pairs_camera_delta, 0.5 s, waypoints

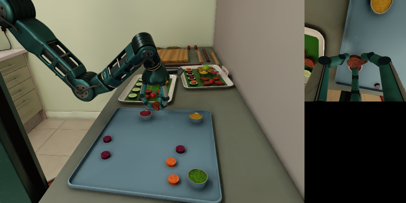R 19 9 772, 6 89 46, -41 44 -80, 34, tips 0 -25 152, 22 13 152, -22 13 152. Base. Camera 427, -6 -89 -46

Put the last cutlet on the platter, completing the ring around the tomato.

position x=+8 y=-56 z=+120 rotation rx=-0.8 ry=-16.6 rz=-8.6 grip=-15 thumb thumb_x=+0 thumb_y=+4 thumb_z=-2 index index_x=-5 index_y=-3 index_z=-2 middle middle_x=+8 middle_y=-5 middle_z=-3 | base forward=+0 left=+0 turn_left=+0.0
